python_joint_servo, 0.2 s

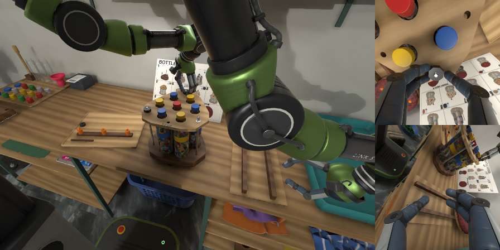R joints 78 22 58 0 -106 -121, 232 -566 177, 41 74 -54, 64 19 75, 32, tips 0 -25 145, 12 24 147, -12 24 147. L joints -47 40 46 -38 -97 -74, 534 -172 236, 0 -1 -100, 51 86 -1, 26, tips 0 22 145, 12 -22 146, -12 -21 146. Torso joints 844. Base. Camera -124 -343 604, 74 18 -64, 24 -97 0
right.servo_j([1.365, 0.382, 1.004, -0.001, -1.852, -2.107])
right.gripper.move(0.032)
right.move_thumb(0.000, -0.025, 0.145)
right.move_index(0.012, 0.024, 0.147)
right.move_middle(-0.012, 0.024, 0.147)
left.servo_j([-0.825, 0.702, 0.795, -0.666, -1.686, -1.293])
left.gripper.move(0.026)
left.move_thumb(0.000, 0.022, 0.145)
left.move_index(0.012, -0.022, 0.146)
left.move_middle(-0.012, -0.021, 0.146)
torso.move(0.844)
base.move(0.000, 0.000, 0.000)

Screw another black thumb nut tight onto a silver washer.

right.servo_j([1.366, 0.379, 1.010, -0.001, -1.855, -2.107])
right.gripper.move(0.031)
right.move_thumb(0.000, -0.024, 0.146)
left.servo_j([-0.827, 0.640, 0.909, -0.690, -1.598, -1.487])
left.gripper.move(0.024)
left.move_thumb(0.000, 0.022, 0.146)
left.move_index(0.012, -0.021, 0.146)
left.move_middle(-0.012, -0.020, 0.147)
